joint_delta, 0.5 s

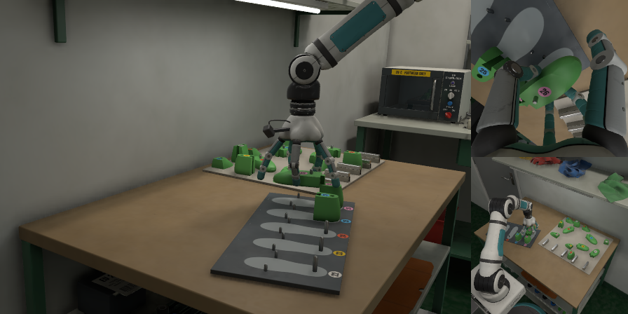R joints -27 48 84 1 50 104, 602 285 76, -3 0 -100, 21 -98 -1, 56, tips 0 -35 147, 89 -29 145, 21 28 146, -23 31 146, -89 -29 145. Torso joints 743. Base. Camera 135 1314 385, 52 -82 -23, -84 -54 3

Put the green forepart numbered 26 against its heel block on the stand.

R502520502507474493485t500516494i500500500m498488496r503488496l500500500 B500500500
